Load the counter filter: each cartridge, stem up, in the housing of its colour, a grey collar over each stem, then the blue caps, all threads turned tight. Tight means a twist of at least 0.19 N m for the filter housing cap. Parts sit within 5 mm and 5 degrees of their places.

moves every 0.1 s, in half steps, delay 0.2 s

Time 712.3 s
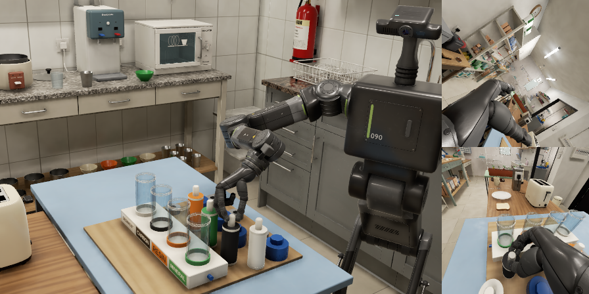C521 R509662542502587452400500496014t515528625i524557627m507557626r490540566l478539560e515635642 L620595484404484522521505598096t515512623i521394624m504394625r487393622l472396602e703665538

R501496502t501520495i498492498m499495497
R501482502t501515496i499493498m499495498r500500497l501500497
R501462502r500500497
R501432502t502514496i498491497m500493497l501500497
R501410502r500500497
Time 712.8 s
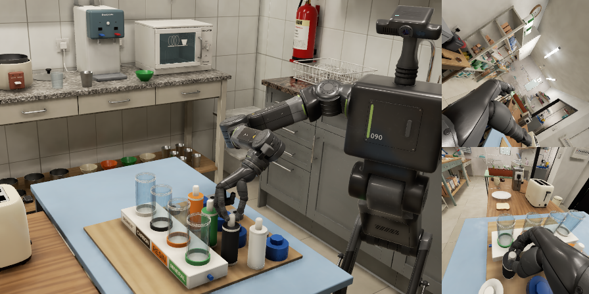C521 R509660542502588452400500496012t515531624i524557626m506557625r490540563l479539557e515634642 L620595484404484522521505598096t515512623i521394624m504394625r487393622l472396602e703665538

R501392502t503516495i497490496m500492496r500500497l500500498
R501382502t503518495i498489496l500500498e489452474
R494378506r500501497l500500498
R481380512t503518494l500501498
R459398525l500501498
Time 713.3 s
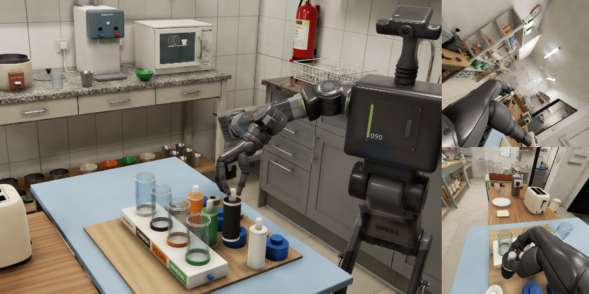C521 R509637542502587452400500496011t515531624i524557626m506557625r490540559l479539554e512625636 L620595484404484522521505598096t515512623i521394624m504394625r487393622l472396602e703665538

R435414540501502502500
R413442554r500501499l500501499
R402462558503502501500e490474560
R399476561
R399478561501502502500r499501499l500501499
